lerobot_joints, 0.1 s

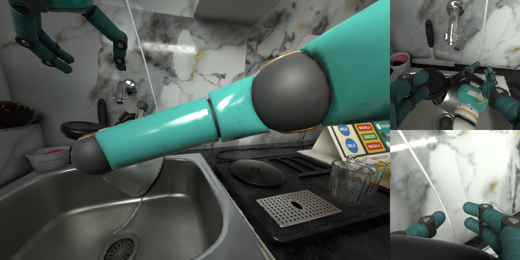R joints 86 9 -87 65 -13 -97 -147, 659 9 176, 93 -35 8, -32 -91 -28, 24, tips 0 -21 145, 12 19 146, -12 20 147. L joints 138 59 -108 132 -124 74 25, 494 104 315, 85 3 -52, 4 -100 1, 70, tips 0 44 146, 12 -42 147, -12 -42 147. Torso joints 477. Base. Head -13 12. Camera 200 -21 243, 95 -22 -21, -22 -97 0
{"right_j1.pos": 85.9, "right_j2.pos": 9.3, "right_j3.pos": -86.6, "right_j4.pos": 64.9, "right_j5.pos": -12.7, "right_j6.pos": -96.5, "right_j7.pos": -146.6, "right_grip.pos": 19, "right_thumb_x.pos": 0.0, "right_thumb_y.pos": -21.5, "right_thumb_z.pos": 145.3, "right_index_x.pos": 11.5, "right_index_y.pos": 18.8, "right_index_z.pos": 146.5, "right_middle_x.pos": -11.5, "right_middle_y.pos": 19.9, "right_middle_z.pos": 146.7, "left_j1.pos": 138.3, "left_j2.pos": 59.1, "left_j3.pos": -107.8, "left_j4.pos": 132.4, "left_j5.pos": -123.8, "left_j6.pos": 73.9, "left_j7.pos": 24.6, "left_grip.pos": 55, "left_thumb_x.pos": 0.0, "left_thumb_y.pos": 44.2, "left_thumb_z.pos": 145.9, "left_index_x.pos": 11.5, "left_index_y.pos": -42.5, "left_index_z.pos": 147.0, "left_middle_x.pos": -11.5, "left_middle_y.pos": -42.5, "left_middle_z.pos": 146.8, "t1.pos": 476.6, "forward.pos": 0.0, "left.pos": 0.0, "turn_left.pos": 0.0, "pan.pos": -12.9, "tilt.pos": 12.1}

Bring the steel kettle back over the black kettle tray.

{"right_j1.pos": 84.9, "right_j2.pos": 11.3, "right_j3.pos": -82.2, "right_j4.pos": 68.4, "right_j5.pos": -9.0, "right_j6.pos": -95.5, "right_j7.pos": -145.7, "right_grip.pos": 18, "right_thumb_x.pos": 0.0, "right_thumb_y.pos": -20.5, "right_thumb_z.pos": 145.3, "right_index_x.pos": 11.5, "right_index_y.pos": 18.0, "right_index_z.pos": 146.5, "right_middle_x.pos": -11.5, "right_middle_y.pos": 19.5, "right_middle_z.pos": 146.6, "left_j1.pos": 138.2, "left_j2.pos": 59.0, "left_j3.pos": -107.9, "left_j4.pos": 132.5, "left_j5.pos": -123.9, "left_j6.pos": 73.9, "left_j7.pos": 24.8, "left_grip.pos": 56, "left_thumb_x.pos": 0.0, "left_thumb_y.pos": 44.4, "left_thumb_z.pos": 145.9, "left_index_x.pos": 11.5, "left_index_y.pos": -42.8, "left_index_z.pos": 147.0, "left_middle_x.pos": -11.5, "left_middle_y.pos": -42.8, "left_middle_z.pos": 146.8, "t1.pos": 477.3, "forward.pos": 0.0, "left.pos": 0.0, "turn_left.pos": 0.0, "pan.pos": -12.9, "tilt.pos": 12.1}
